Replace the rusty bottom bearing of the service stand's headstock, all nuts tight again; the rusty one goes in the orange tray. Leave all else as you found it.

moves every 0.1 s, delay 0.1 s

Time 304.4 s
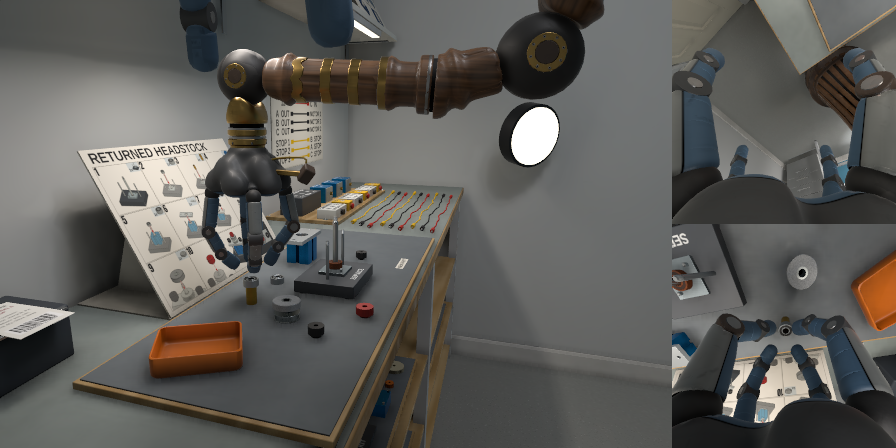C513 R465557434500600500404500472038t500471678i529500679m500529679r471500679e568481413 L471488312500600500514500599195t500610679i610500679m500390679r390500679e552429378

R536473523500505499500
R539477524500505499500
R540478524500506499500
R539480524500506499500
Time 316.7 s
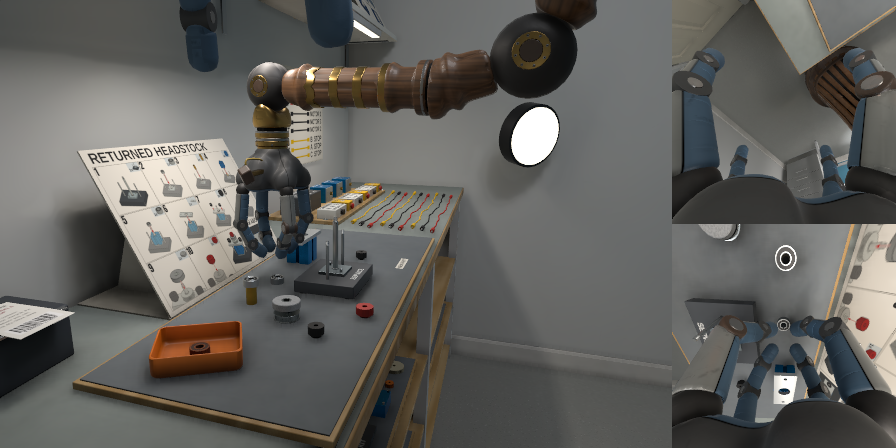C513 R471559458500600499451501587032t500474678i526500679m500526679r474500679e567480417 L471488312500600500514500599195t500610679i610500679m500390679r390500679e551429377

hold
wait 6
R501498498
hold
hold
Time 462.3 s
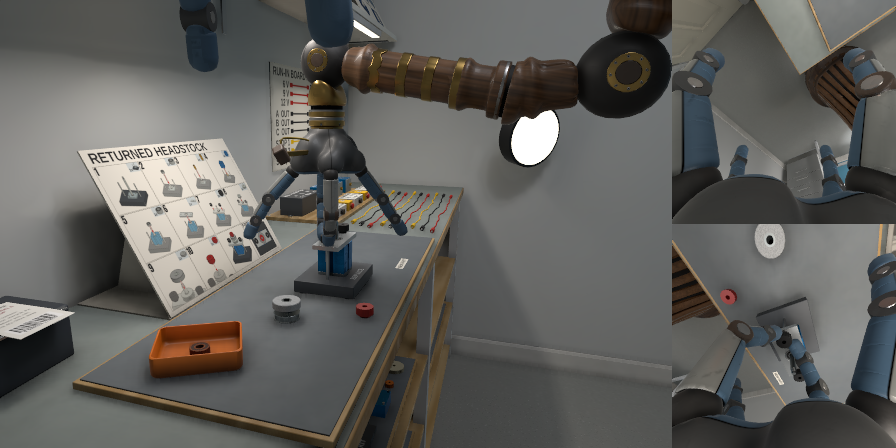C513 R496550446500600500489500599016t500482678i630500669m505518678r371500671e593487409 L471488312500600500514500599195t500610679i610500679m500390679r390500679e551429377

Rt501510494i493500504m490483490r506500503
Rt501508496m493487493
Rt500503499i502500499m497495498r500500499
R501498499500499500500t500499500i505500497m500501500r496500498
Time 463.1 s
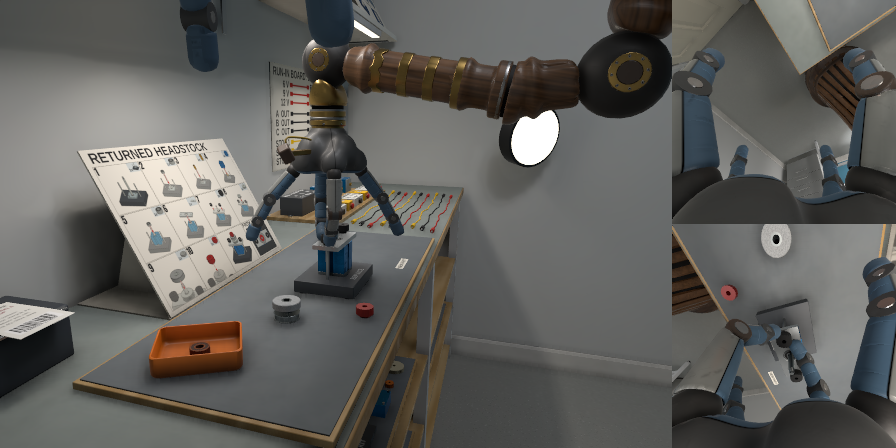C513 R496550446500600499476501597022t500480678i628500670m505521678r373500672e593487409 L471488312500600500514500599195t500610679i610500679m500390679r390500679e551429377

R501499499500455500500t500499500m500502500
R501499498501458500500t500499500i507500496m498502500r492500495
R501499498501474500500t500499500i512500492m496501500r487500491
R501499499500491500500t500499501i513500491r487500490
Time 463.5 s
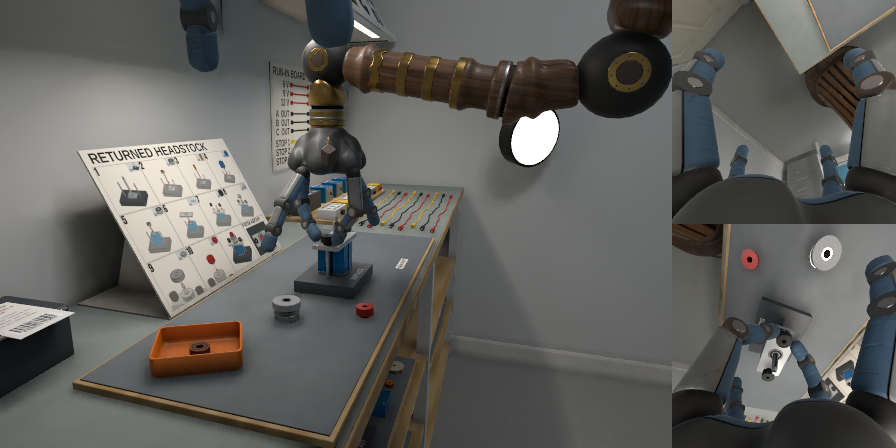C513 R496550446500600500424500565026t500478678i632500668m504523678r369500669e593487409 L471488312500600500514500599195t500610679i610500679m500390679r390500679e551429377

Rt500499501i509500493m497501501r489500491
Ri506500495
Rt500502500i504500497m499498500r495500496
Rt500505500i503500498m499494500
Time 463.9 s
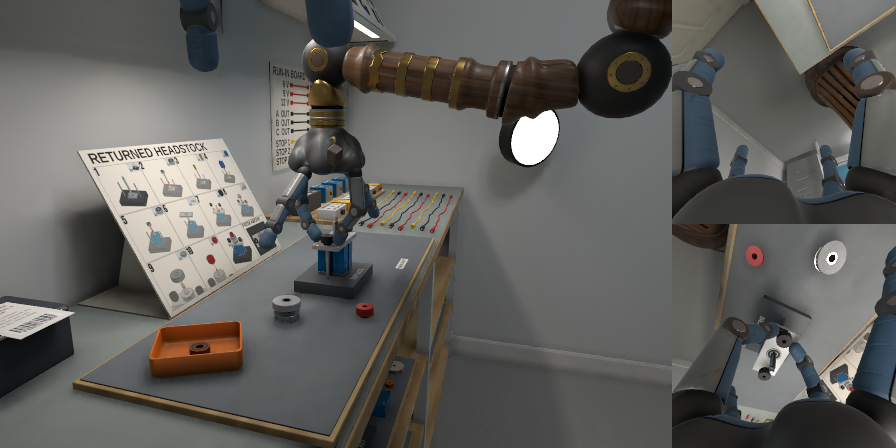C513 R496550446500600499421500562028t500476679i643500660m501524679r357500660e593487409 L471488312500600500514500599195t500610679i610500679m500390679r390500679e551429377

R501499498500501500500t500505500
Rt500505500m500494500
R501499499500502500500t500502499m500496498
R501499499500505500500t500506496i497500502m500489494r503500503
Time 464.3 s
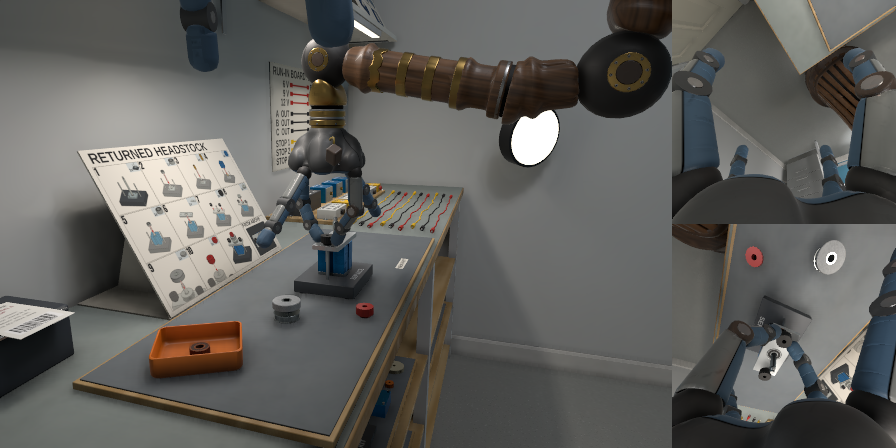C513 R496550446500600499422501563019t500481680i646500657m500520680r354500658e593487409 L471488312500600500514500599195t500610679i610500679m500390679r390500679e551429377

R501499499500510500500t500510494i493500506m500483490r507500506
R501499499500524500500t500512493i492500506m500482489r507500506
R501499498500538500500i492500506m498482489r508500506
R500499498501544500500i492500506m496482490r508500506
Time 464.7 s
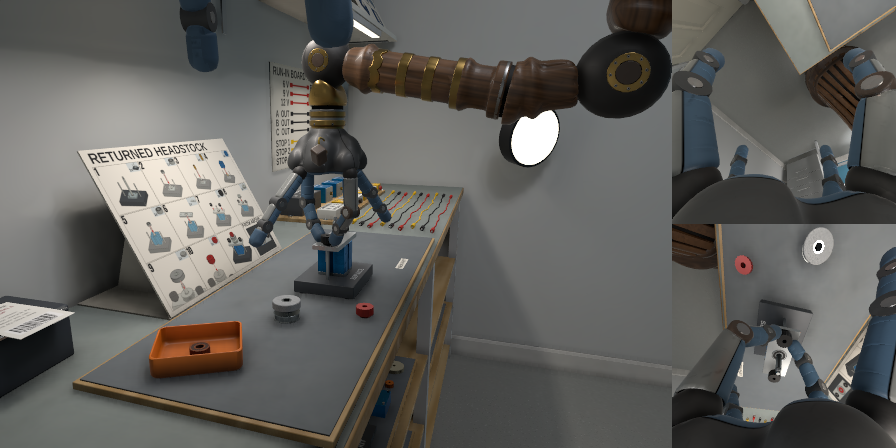C513 R496550447500600499443501582018t500481679i639500664m504519679r361500663e593487409 L471488312500600500514500599195t500610679i610500679m500390679r390500679e551429377

R500498498501542500500i492500505m493482490r508500506
R500498499500527500500i492500505r508500505
Ri492500505m492482490r508500505
Rt500509496i492500505m491484492r506500504
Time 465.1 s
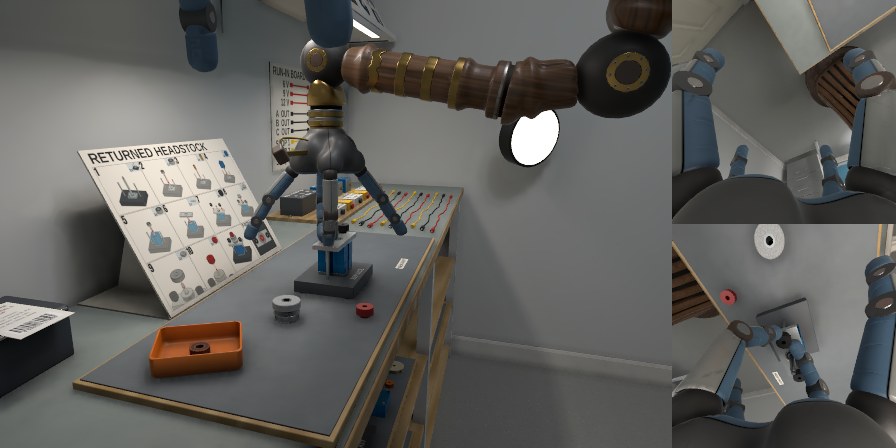C513 R495550446500600500489501599017t500482678i629500670m505518679r371500671e593487409 L471488312500600500514500599195t500610679i610500679m500390679r390500679e551429377

Rt501510495i491500505m491483491r506500504
R502499499t501511494i492500504m491482490r504500502
Rt501511494i494500503r501500500
Rt500506497i499500500m496491495r498500499
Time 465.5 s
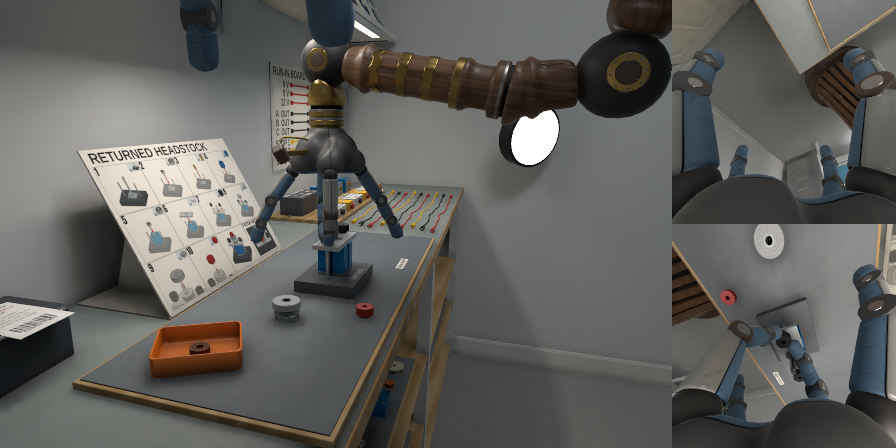C513 R495550446500600499488501599017t500482678i619500676m503518679r378500675e593487409 L471488312500600500514500599195t500610679i610500679m500390679r390500679e551429377

Rt500499500i504500498m501500500
R502499499500498500500m500501500
R501499499500494500500t500498500m499501500
R501499499500483500500t500498500m499502500
R501499499500467500500t500497500m499502500
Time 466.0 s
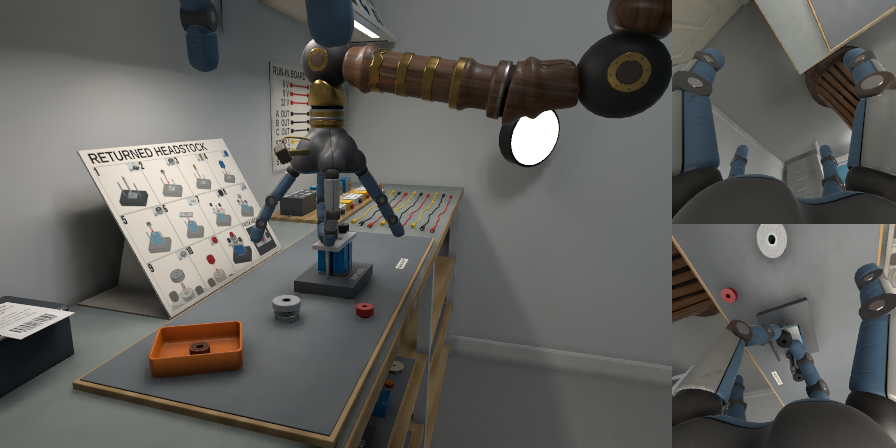C513 R496550446500600499484501599021t500480679i621500674m504520679r375500673e593487409 L471488312500600500514500599195t500610679i610500679m500390679r390500679e551429377

R501499499500457500500m500503500
R500499498500455500500
R500499498500465500500t500499500i512500493m498502500r490500493
R501499499500483500500i516500490r489500492
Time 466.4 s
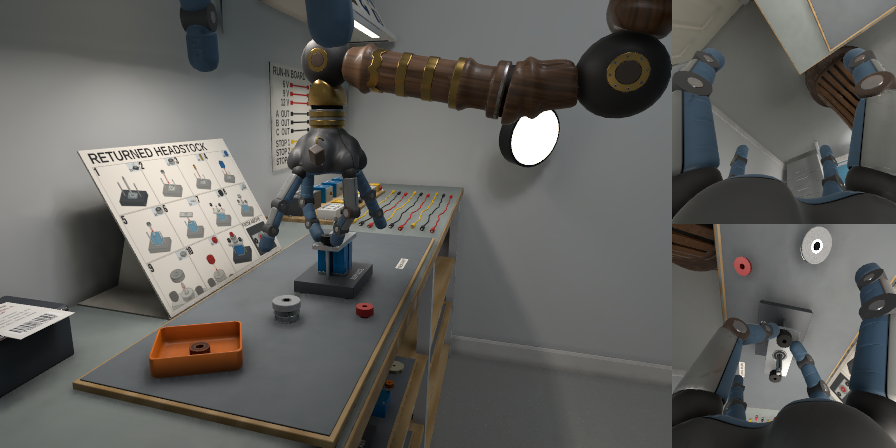C513 R496550446501600499432501573026t500477679i622500674m504523679r375500674e593487409 L471488312500600500514500599195t500610679i610500679m500390679r390500679e551429377

R501499499i516500489m497500500r488500492
Ri513500490r488500490
Ri509500493r490500492
Rt500505500i506500495m500494499r493500494
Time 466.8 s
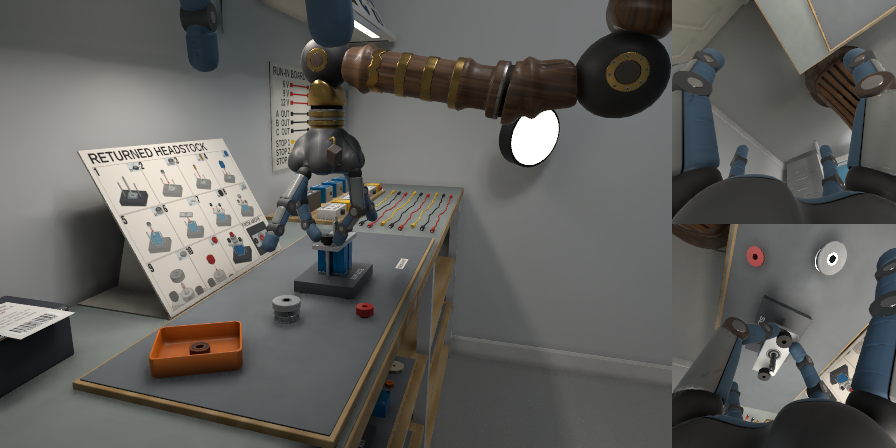C513 R496550446501600499421501562028t500477679i640500662m500524679r361500664e593487409 L471488312500600500514500599195t500610679i610500679m500390679r390500679e551429377

R501499499500501501500
Rt500505500m500494500
R501499499501501500500t500501500m500499500
R501499499501503500500t500505497i498500502m499493496r502500502
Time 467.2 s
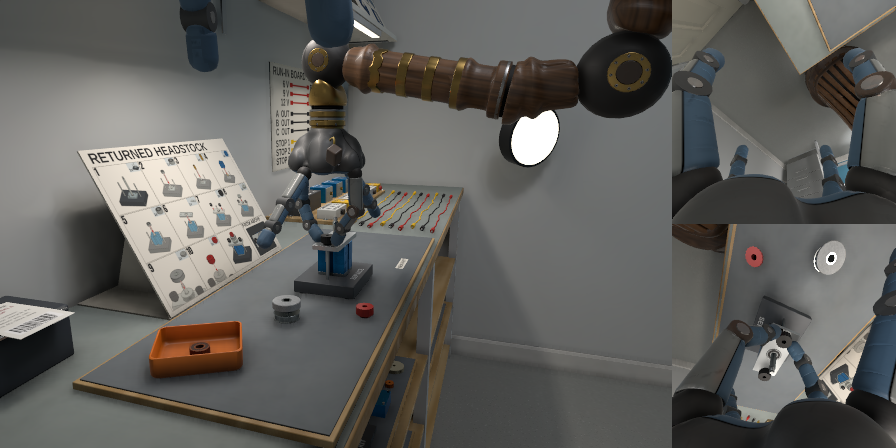C513 R496550446500600499422500562020t500481679i646500658m500520679r355500658e593487409 L471488312500600500514500599195t500610679i610500679m500390679r390500679e551429377

R501499499500506500500t500509494i493500506m499486491r508500506
R501499499500517500500t500512493i493500506m499482489
R501498499500533500500t500511494i492500506m499483490r508500506
R501498498500542500500i492500506r508500506
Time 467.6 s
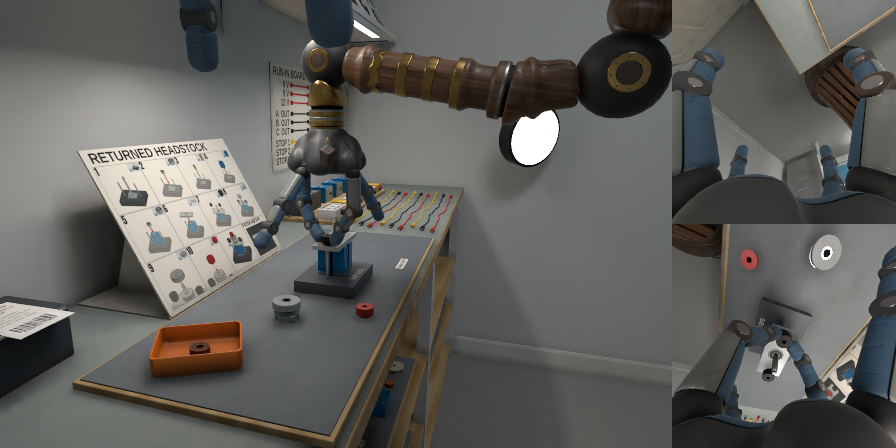C513 R496550446500600500431500573017t500482678i641500662m502518678r361500663e593487409 L471488312500600500514500599195t500610679i610500679m500390679r390500679e551429377

R500498498500545500500i492500506m494484491r508500505
R500498498500535501500i492500505m492484491r508500505
R500498499500517501500i492500505m490484491r508500505
R502498500500504500500i492500505r508500505
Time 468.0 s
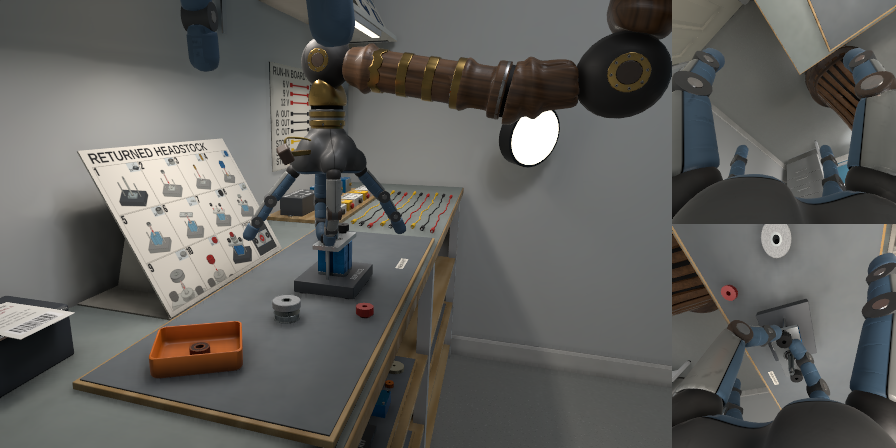C513 R496550446500600499481501598017t500482678i632500668m506518678r370500669e593487409 L471488312500600500514500599195t500610679i610500679m500390679r390500679e551429377

Ri492500505m490483491r509500505
Rt501510495r508500504
Rt500505497i499500500m496492496r501500501
Rt500501500i504500497m500500499r495500497
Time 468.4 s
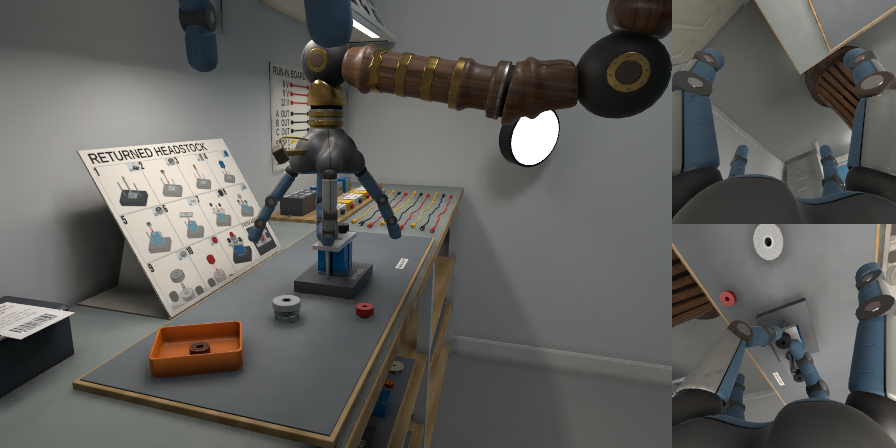C513 R495550446500600499489501599016t500482678i622500675m505518678r381500675e593487409 L471488312500600500514500599195t500610679i610500679m500390679r390500679e551429377

Rt500499500i505500497m500501500
R502499499t500499500m499502500
Rt500498499
Rt500498499m499502499
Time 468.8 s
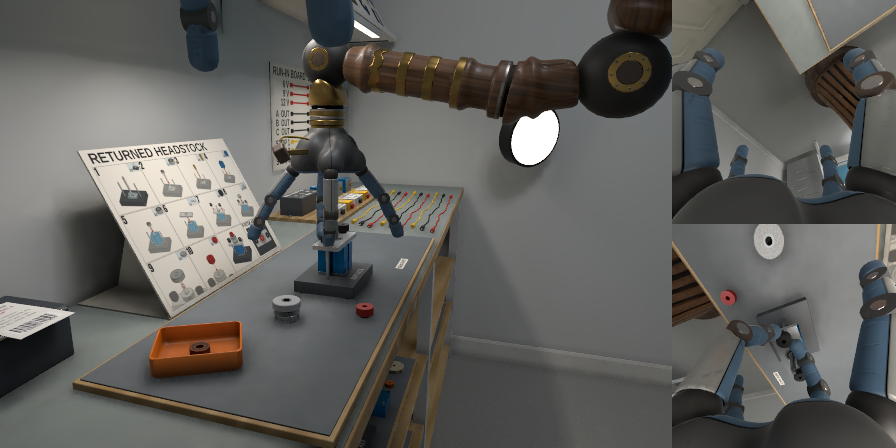C513 R496550446500600499489501599020t500480679i626500672m506520679r376500673e593487409 L471488312500600500514500599195t500610679i610500679m500390679r390500679e551429377

Rt500497499m499503499
Rt500498500
Rt500498501i507500495m498502501r492500495
Ri513500491m497501501r485500491
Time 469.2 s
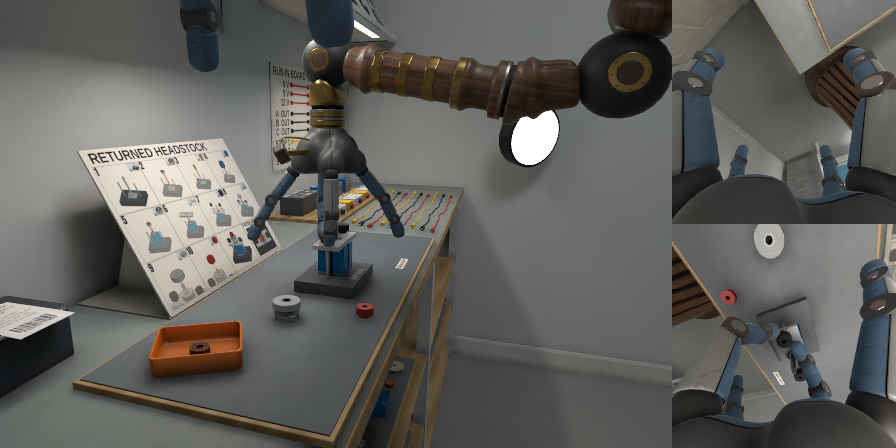C513 R496550446500600499489501599026t500477678i626500672m505523677r376500673e593487409 L471488312500600500514500599195t500610679i610500679m500390679r390500679e551429377

R501493499t500499501i515500489m496501501r484500489
R501484499t500499500i511500491r488500491
R500476499i507500494r493500494
R500472499i505500496r495500496
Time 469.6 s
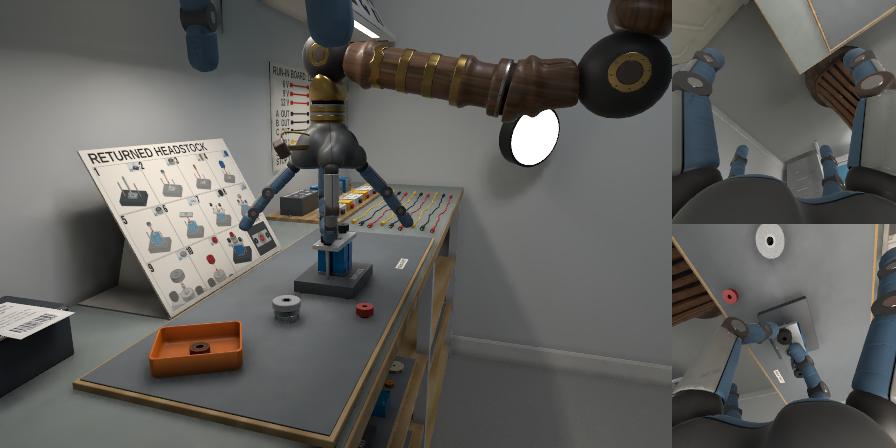C513 R496547446500600499489501599029t500476679i641500661m501524679r359500662e593487409 L471488312500600500514500599195t500610679i610500679m500390679r390500679e551429377

R501472500500492500500i503500498
R502475502500476500500
R503481507500465499500
R505489513500461499500
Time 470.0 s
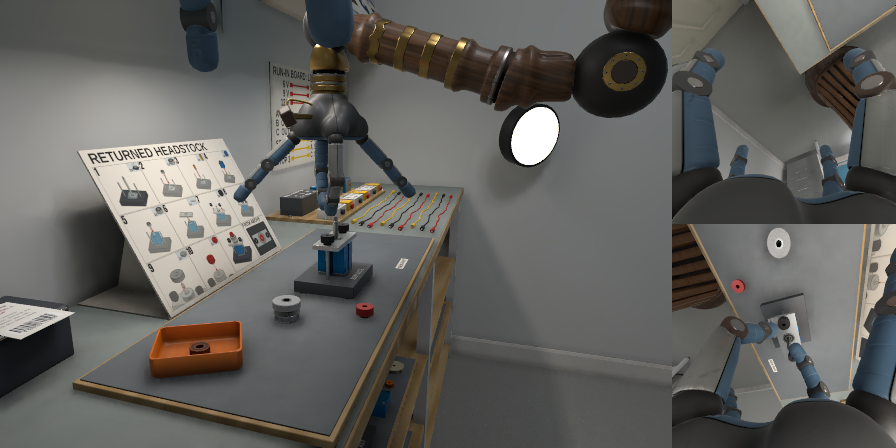C513 R496535447499600499472500596029t500476679i646500657m501524679r354500658e592487410 L471488312500600500514500599195t500610679i610500679m500390679r390500679e551429377

R507495517500459500500
R508500519500459500500
R508503519501459500500
R507504519501459500500
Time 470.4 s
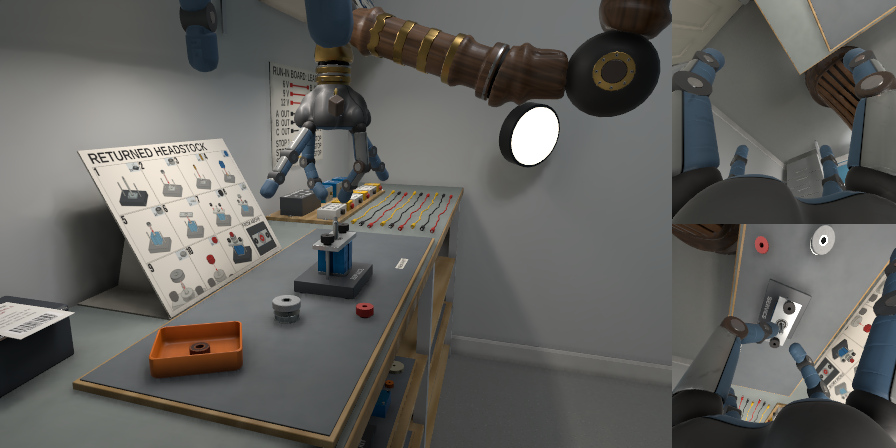C513 R498533454500600499421501561029t500475679i646500658m501524679r354500658e590487411 L471488312500600500514500599195t500610679i610500679m500390679r390500679e551429377

R507504518501460499500
R507504518501460500500
R507503516500459500500
R506502512500459500500
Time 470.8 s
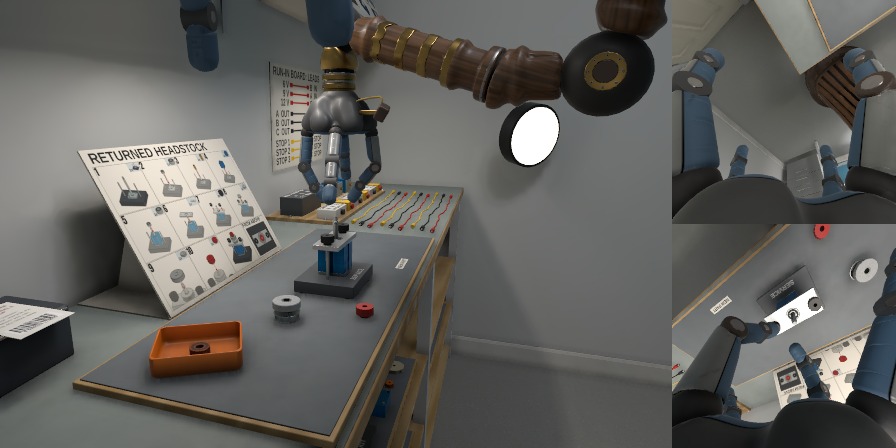C513 R501535463500600499400500503029t500475679i646500658m501524679r354500658e590486413 L471488312500600500514500599195t500610679i610500679m500390679r390500679e551429377

R504501507501469500500
R502500502501486500500
R501499499501497500500
hold
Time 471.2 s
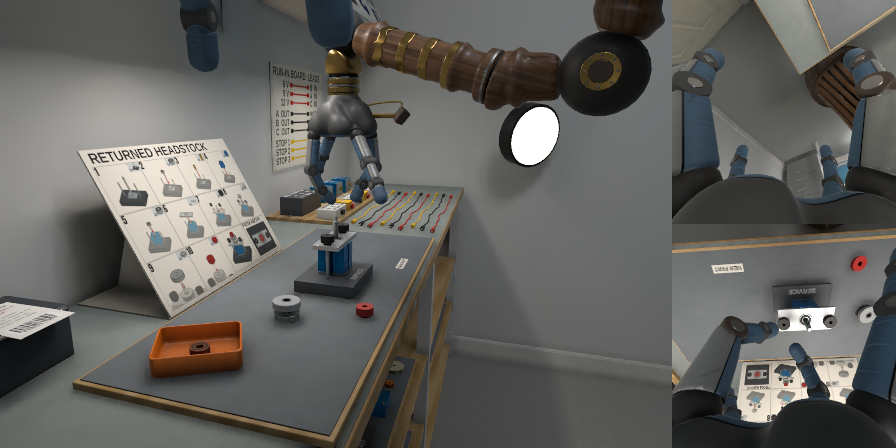C513 R503536467500600499409500459029t500475679i646500658m501524679r354500658e590486414 L471488312500600500514500599195t500610679i610500679m500390679r390500679e551429377

hold
hold
hold
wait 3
R501507499t500498500m499502500
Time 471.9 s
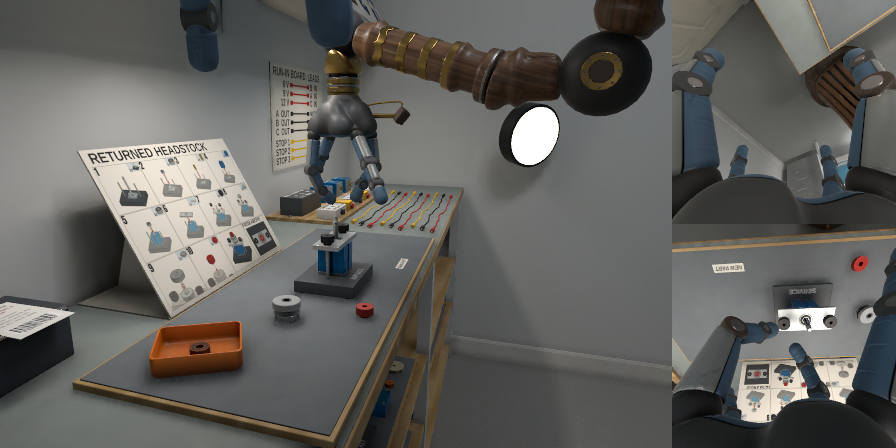C513 R503536467500600500409500459029t500475679i646500658m501524679r354500658e590486413 L471488312500600500514500599195t500610679i610500679m500390679r390500679e551429377

R501516499
R501520499
R501520499m500501500
R501517499
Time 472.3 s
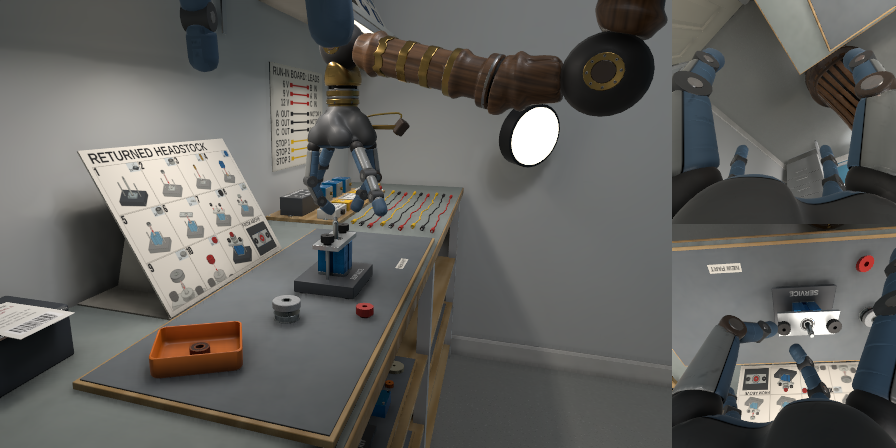C513 R503542467501600500409501459033t500474679i646500658m500526679r354500658e590486413 L471488312500600500514500599195t500610679i610500679m500390679r390500679e551429377

R501513498
R501509498
R501506499
R501502499
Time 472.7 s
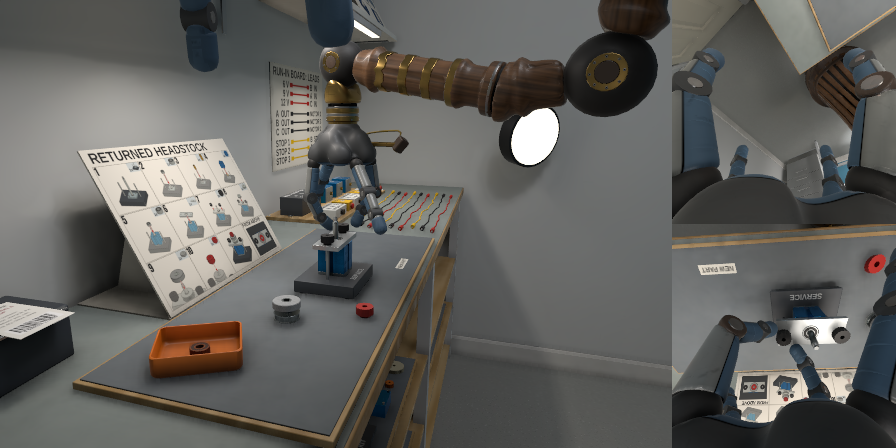C513 R503549467501600500409501459033t500474679i646500658m500526679r354500658e591487413 L471488312500600500514500599195t500610679i610500679m500390679r390500679e551429377

hold
hold
Rt500502500m500498500
Rt500504500m500496500
R501499499500501500500t500504500m500496500
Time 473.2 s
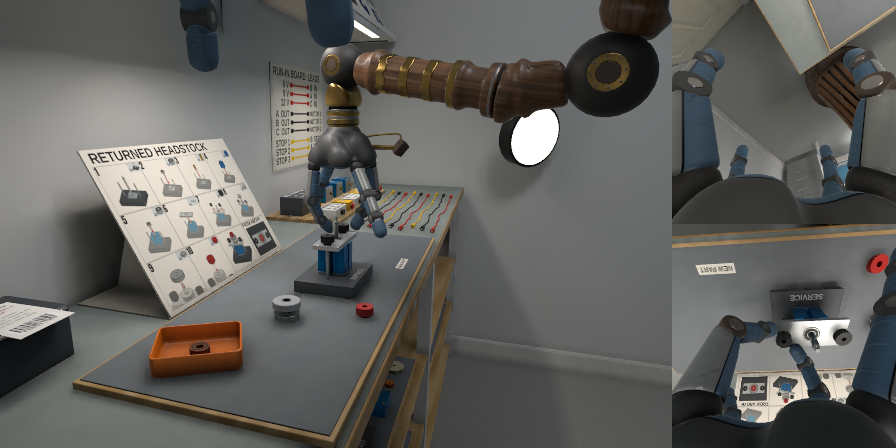C513 R503550467500600500409500459033t500474679i646500658m500526679r354500658e591487413 L471488312500600500514500599195t500610679i610500679m500390679r390500679e551429377

R501499499500502500500t500504500m500495500
R501499499500504500500t500504500m500495500
R501499499500510500500t500504500m500495500
R500499499500525500500t500501500m500499500
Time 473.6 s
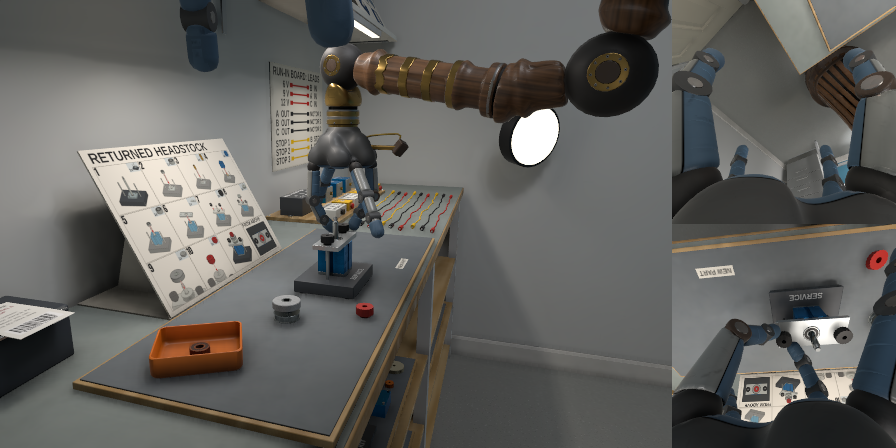C513 R503550467501600500407500464022t500480679i646500658m500521679r354500658e591487413 L471488312500600500514500599195t500610679i610500679m500390679r390500679e551429377

R501499499500538500500t500504498i498500502m500493496r502500502
R501499499500544500500t500509495i493500506m499486492r506500505
R501499499500545500500t500512493i492500506m499483490r507500506
R501498499500545500500t500510494i492500506r508500506
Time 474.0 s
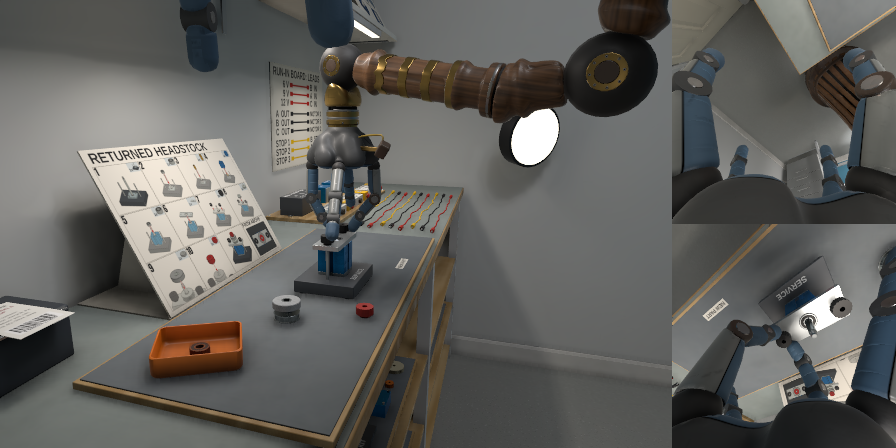C513 R502550467501600499402501522017t500481678i642500661m502518678r358500661e591487413 L471488312500600500514500599195t500610679i610500679m500390679r390500679e551429377

R501498498500545500500t500511494i492500506m497484491r508500506
R501498498500545501500i492500505m496484491r508500506
R501498499500542501500i492500505r508500505
R501498499500526500500i492500505r508500505
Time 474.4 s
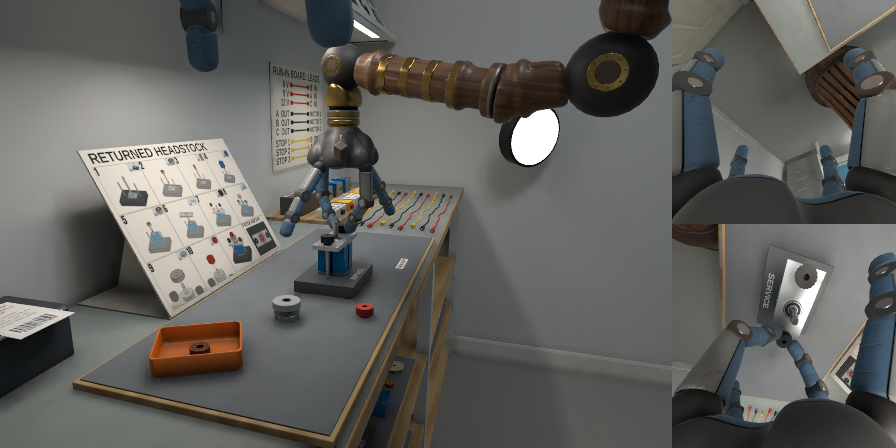C513 R503550467500600499433501574017t500482678i633500668m502518678r366500667e591487413 L471488312500600500514500599195t500610679i610500679m500390679r390500679e551429377

Ri492500505m495484491r508500505
Ri491500505r508500505
Ri492500504
hold
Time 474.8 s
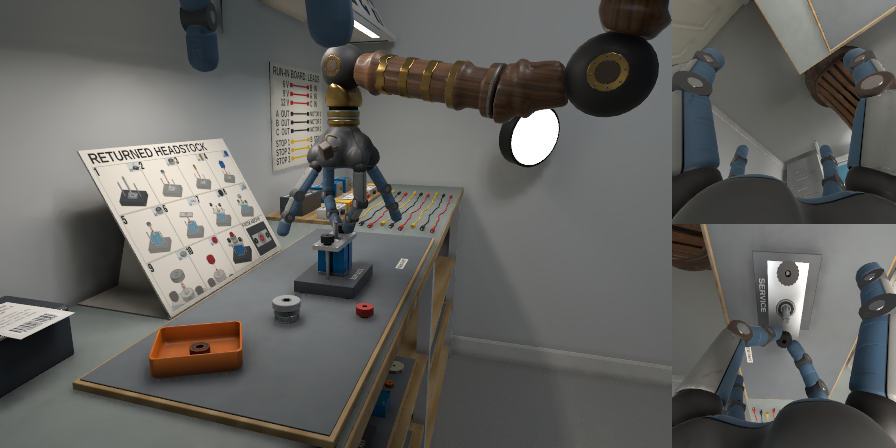C513 R503550467500600499451501587017t500482678i621500675m502518678r377500674e591487413 L471488312500600500514500599195t500610679i610500679m500390679r390500679e551429377

Rt501510494i496500502
hold
R500497498
Rt501510494m494484491
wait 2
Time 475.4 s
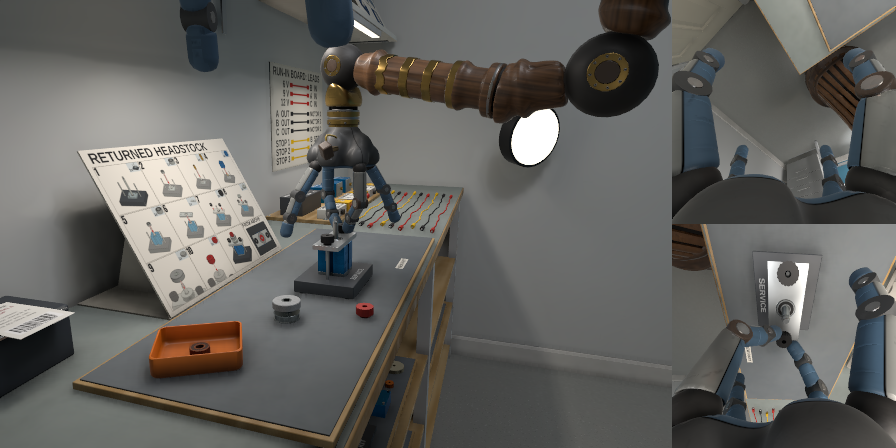C513 R502550467500600499451501587017t500482678i616500677m502518678r379500676e591487413 L471488312500600500514500599195t500610679i610500679m500390679r390500679e551429377

R501497499t500505497m497492496
Rt500501500m501500500
R501498499500496500500t500499500m500501500
R501498499500490500500t500499500m500501500
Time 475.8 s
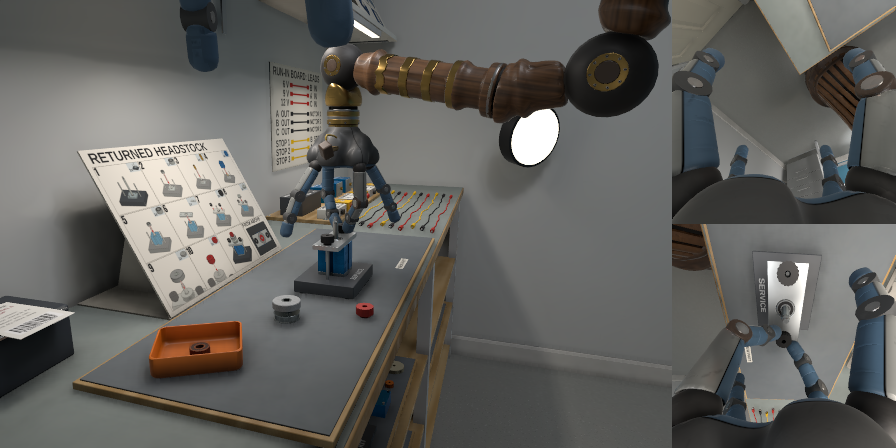C513 R502550467500600499451501587019t500481678i616500677m501519679r379500676e591487413 L471488312500600500514500599195t500610679i610500679m500390679r390500679e551429377

R501498499500476500500t500498499m500502499
R501499499500461500500
R501500499501455500500
R501499498501458500500
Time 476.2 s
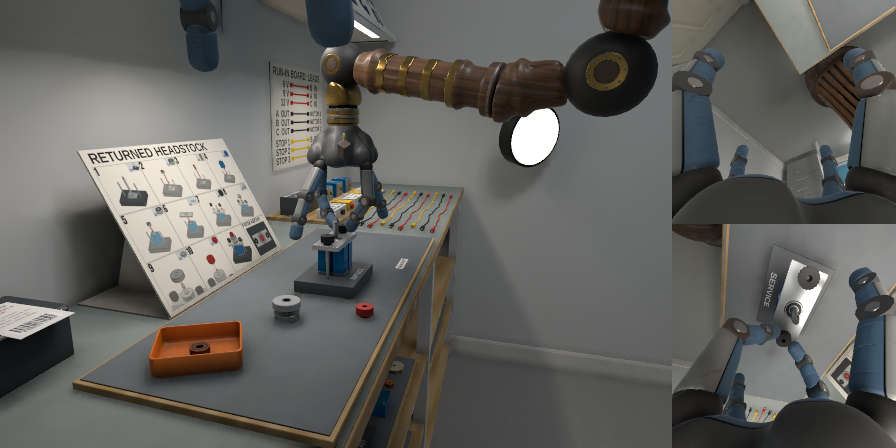C513 R502550467500600499423501563023t500479678i616500677m501521678r379500676e591487413 L471488312500600500514500599195t500610679i610500679m500390679r390500679e551429377

R501499498500474500500
R501499499500491500500t500500501i511500494m499501501r491500494
Rt500499501i517500491r486500491
Rt500498501i520500488m499501501r481500487
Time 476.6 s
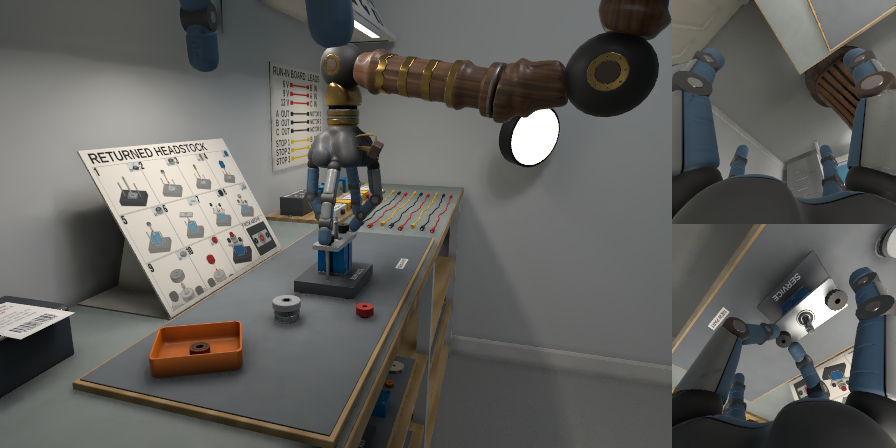C513 R502550467500600500404500527024t500478678i618500676m501522678r378500674e591487413 L471488312500600500514500599195t500610679i610500679m500390679r390500679e551429377

Ri516500489m499501500r485500489
Ri513500490r489500492
Rr494500495
Ri505500496
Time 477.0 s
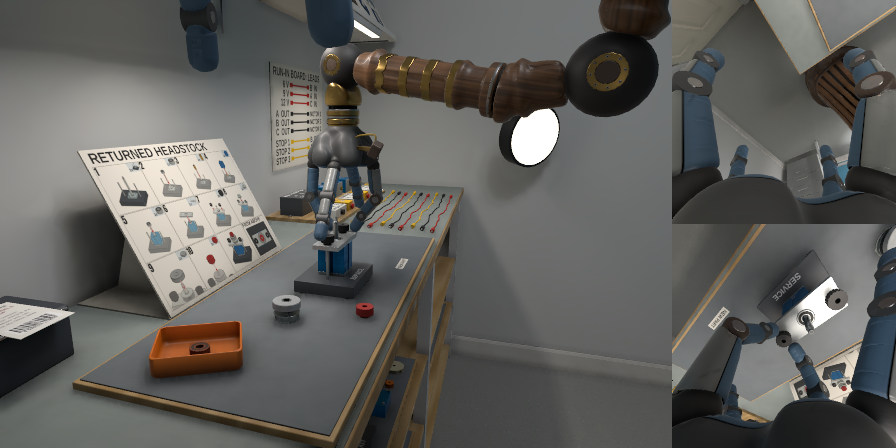C513 R502550467500600500404500527027t500476679i639500664m500523679r359500662e591487413 L471488312500600500514500599195t500610679i610500679m500390679r390500679e551429377

R501500499r498500498
hold
Ri501500499
hold
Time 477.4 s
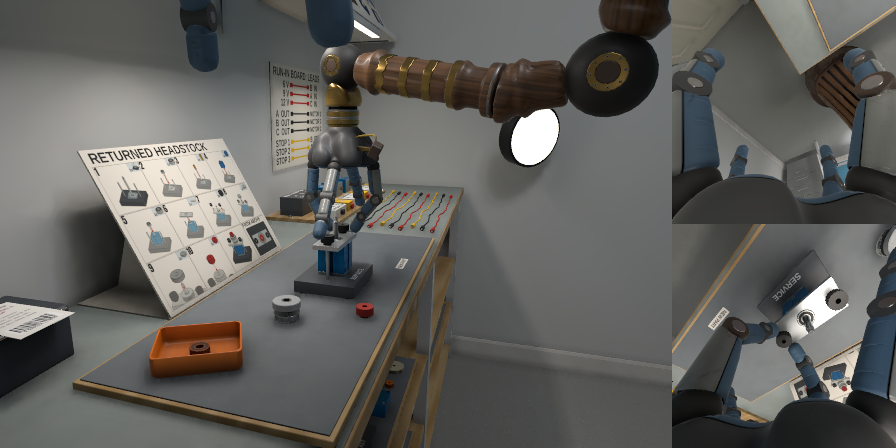C513 R502550467500600500404500527028t500476679i645500659m500523679r354500658e591487413 L471488312500600500514500599195t500610679i610500679m500390679r390500679e551429377

Rt500505500m500496500
hold
R501498499500501500500t500505500m500495500
Rt500501500m500495500
R501499499500503500500t500503498m500497498
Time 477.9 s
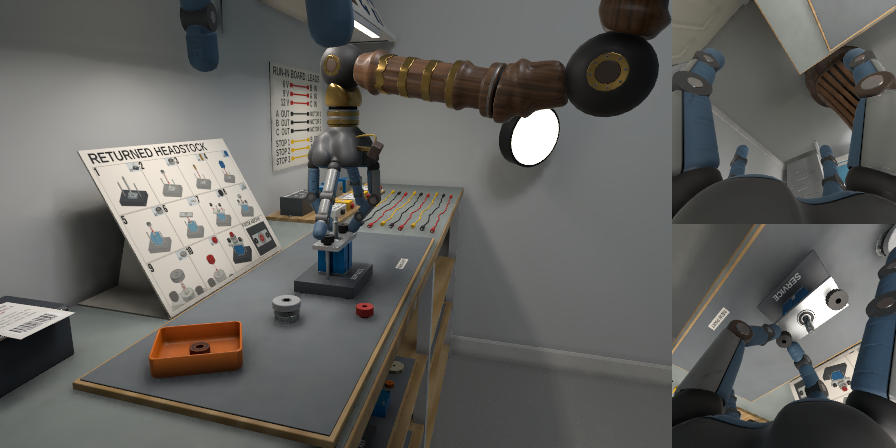C513 R503550467500600500404501527021t500480679i644500659m500521679r354500657e591487413 L471488312500600500514500599195t500610679i610500679m500390679r390500679e551429377

R501499499500507500500t500507496i499500501m500491494r505500504
R501499498500517500500t500512494i495500504m500485491r508500506
R501499498500532500500t500512493i491500507m499483490r508500506
R500498498500542500500i492500506r508500506
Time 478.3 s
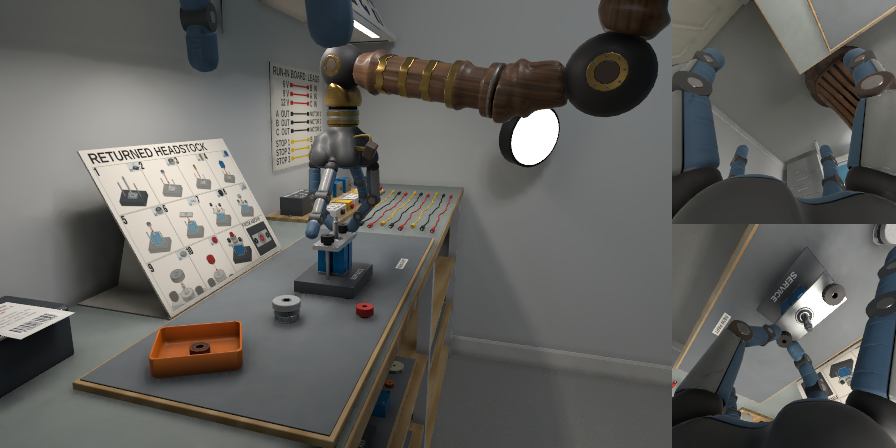C513 R503550467501600499407501536018t500481679i644500660m501519678r357500660e591487413 L471488312500600500514500599195t500610679i610500679m500390679r390500679e551429377

R500498498500545500500t500511494i492500506m496483491r508500506
R500498498500535501500i492500505r508500505
R500498499500516501500i492500505r508500505
R500498499500504500500i492500505r508500505
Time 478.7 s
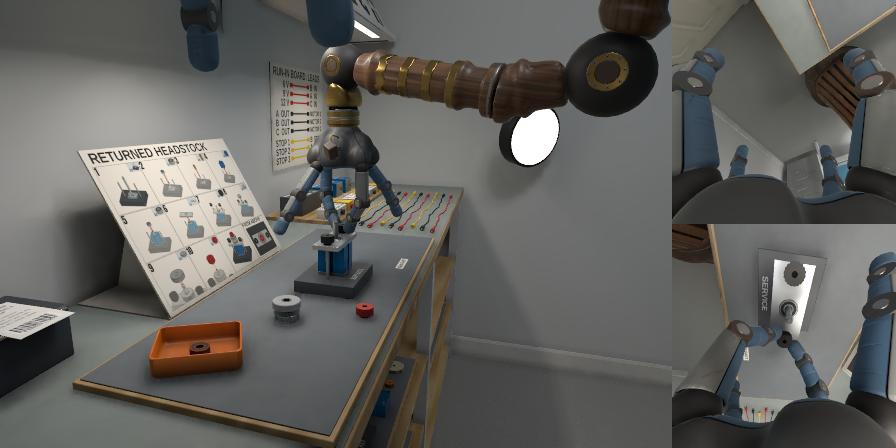C513 R503550467500600499448501586018t500482678i632500669m503519678r368500668e591487413 L471488312500600500514500599195t500610679i610500679m500390679r390500679e551429377

Ri492500505m494483491r507500504
Ri493500504r508500504
Rt500506497i499500500m497491496r502500501
Rt500501500i505500497m501500500r496500498
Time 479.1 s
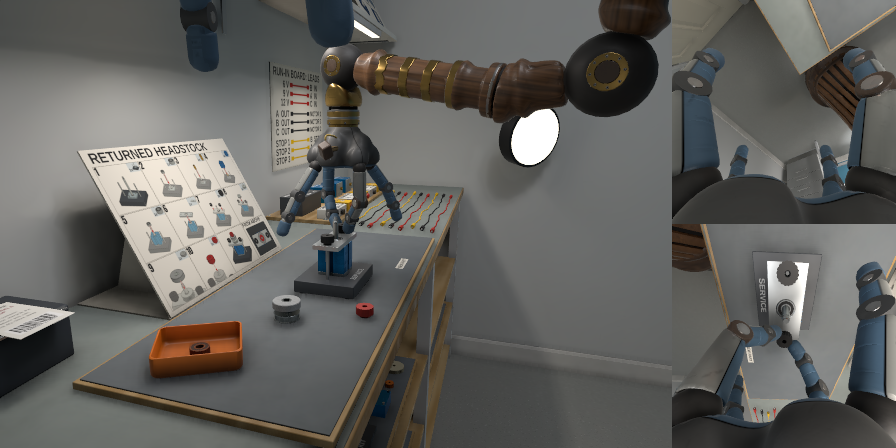C513 R503550467500600499452501588018t500482678i622500675m503519678r378500673e591487413 L471488312500600500514500599195t500610679i610500679m500390679r390500679e551429377

R500498499500497501500t500499500m500501500
R501499499500493500500t500499499m500502499r496500498
R501499499501483500500t500498499m500502499
R501499499501468500500m500502500
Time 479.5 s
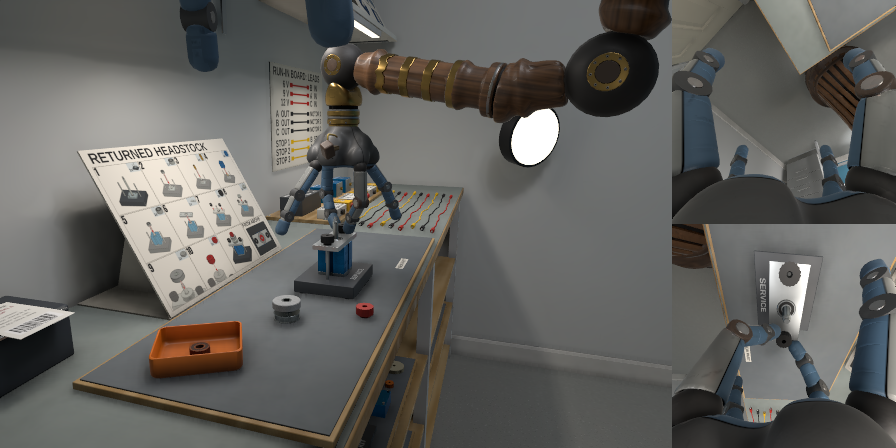C513 R502550467500600499447501585022t500480679i626500672m503521679r374500672e591487413 L471488312500600500514500599195t500610679i610500679m500390679r390500679e551429377

R501499499500457500500t500498500
R501499499500454500500i508500495m499501500r492500495
R501499499500465500500i513500491m498501500r487500492
R501499499500484500500t500499500i513500490m498501500r487500491
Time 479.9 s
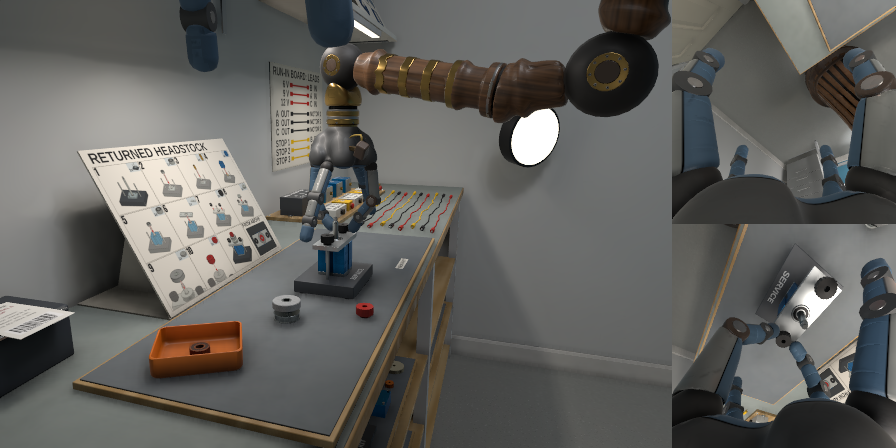C513 R502550467500600500409500541026t500477678i629500671m503523678r372500670e591487413 L471488312500600500514500599195t500610679i610500679m500390679r390500679e551429377

Ri511500491r490500492
R501499499500500500500m499501500r493500494
Ri505500496
hold
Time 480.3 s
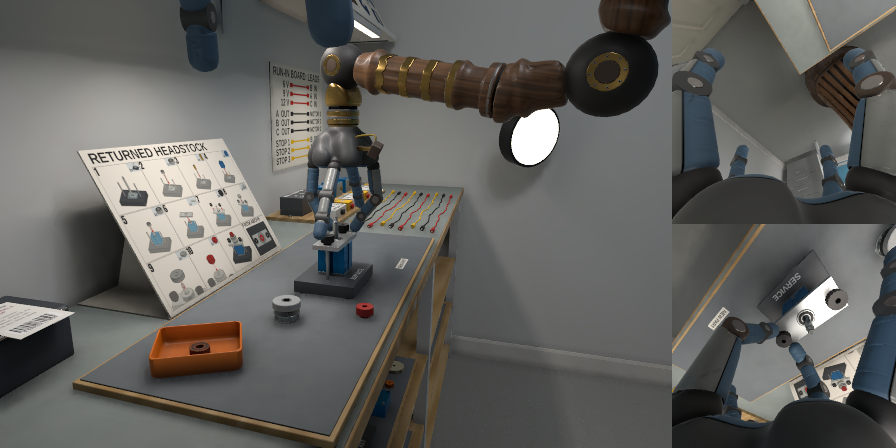C513 R502550467500600499404500527027t500476678i643500660m501523678r357500660e591487413 L471488312500600500514500599195t500610679i610500679m500390679r390500679e551429377

Rt500504500m499496500r499500499
Rr499500499
R501499498500501500500t500504500m500496500
Rt500499500m500496500
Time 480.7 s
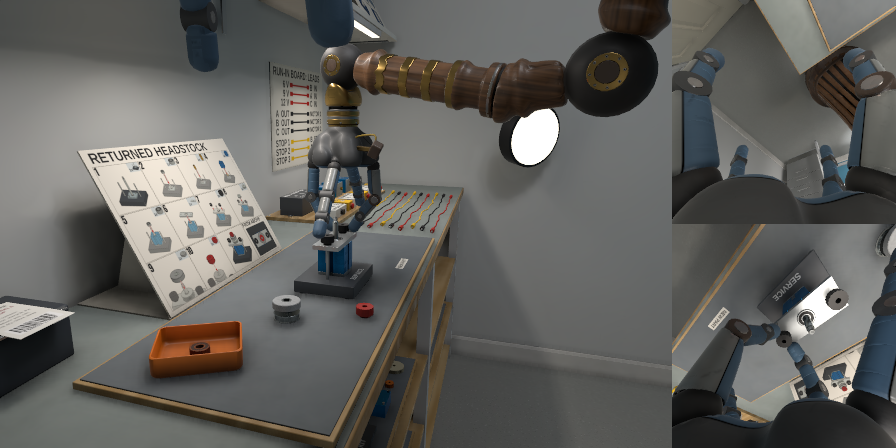C513 R503550467500600499404501527022t500479679i646500658m500521679r354500658e591487413 L471488312500600500514500599195t500610679i610500679m500390679r390500679e551429377

R501499499500503500500t500502499m500496498
R501499499500507500500t500507496i496500504m500490494r505500505
R501499499500517500500t500512494i493500506m500484491r508500506
R501499498501532500500i492500506m500484491r508500506
